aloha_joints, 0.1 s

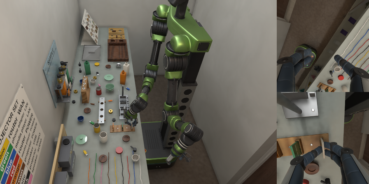R joints -69 22 77 -33 -85 -112, 322 266 50, -9 0 -100, -100 1 9, 0, tips 0 -7 144, 12 8 146, -12 8 146. L joints 94 14 118 40 -110 133, 120 659 219, 0 0 -100, 91 42 0, 59, tips 0 39 145, 12 -38 147, -12 -38 147. Torso joints 705. Base. Camera 465 1187 1288, -13 -71 -69, -99 12 7
[1.634, 0.245, 2.061, 0.692, -1.917, 2.316, 0.47, 0.000, 0.039, 0.145, 0.012, -0.038, 0.147, -0.012, -0.038, 0.147, -1.197, 0.387, 1.338, -0.568, -1.491, -1.956, 0.00, 0.000, -0.007, 0.144, 0.012, 0.008, 0.146, -0.012, 0.008, 0.146, 0.705, 0.000, 0.000, 0.000]

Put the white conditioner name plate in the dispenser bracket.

[1.634, 0.245, 2.060, 0.692, -1.917, 2.316, 0.47, 0.000, 0.039, 0.145, 0.012, -0.038, 0.147, -0.012, -0.038, 0.147, -1.186, 0.408, 1.337, -0.539, -1.526, -1.987, 0.00, 0.000, 0.019, 0.126, 0.012, -0.017, 0.133, -0.012, -0.016, 0.133, 0.705, 0.000, 0.000, 0.000]
